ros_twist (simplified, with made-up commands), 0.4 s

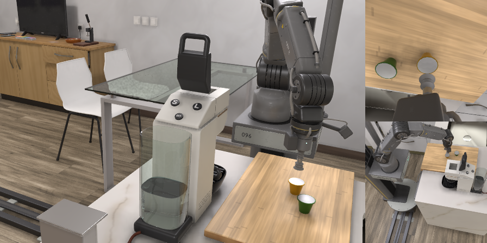R 525 164 88, 0 0 -100, -88 -48 0, 40. Camera 1377 226 489, -86 -38 -34, -42 91 4

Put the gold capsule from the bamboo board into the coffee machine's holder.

twist: {linear: {x: -0.004, y: 0.003, z: -0.084}, angular: {x: 0.00, y: 0.00, z: 0.00}}
gripper: {position: 0.040}
